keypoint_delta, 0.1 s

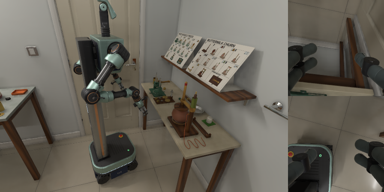R 9 709 1008, 31 93 21, 55 0 -84, 54, tips 0 -37 146, 12 35 146, -12 35 146. L -226 708 1448, 35 93 14, -39 1 92, 54, tips 0 36 146, 12 -35 146, -12 -35 147. Base. Camera 758, 1 48 88, 100 -3 0

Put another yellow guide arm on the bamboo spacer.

R500500501498500503503500495t500500500i500500500m500500500 L500500501t500500500i500500500m500500500 B514511574
